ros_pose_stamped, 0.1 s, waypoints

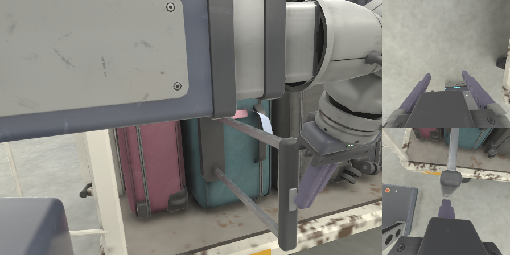R 143 -602 841, 42 1 -91, 2 -100 0, 0. L 792 169 820, 0 0 -100, 0 -100 0, 80. Camera -139 -362 1046, 94 -24 -24, -27 -96 -8
right_pose: {position: {x: 0.1427, y: -0.6016, z: 0.8414}, orientation: {x: -0.976, y: -0.011, z: -0.217, w: 0.001}}
right_gripper: {position: 0.0000}
left_pose: {position: {x: 0.7920, y: 0.1691, z: 0.8195}, orientation: {x: -1.000, y: 0.000, z: 0.000, w: 0.001}}
left_gripper: {position: 0.0800}

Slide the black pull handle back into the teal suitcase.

right_pose: {position: {x: 0.1577, y: -0.6017, z: 0.8415}, orientation: {x: -0.977, y: -0.013, z: -0.212, w: 0.000}}
left_pose: {position: {x: 0.7925, y: 0.1694, z: 0.8191}, orientation: {x: -1.000, y: 0.000, z: 0.000, w: 0.000}}
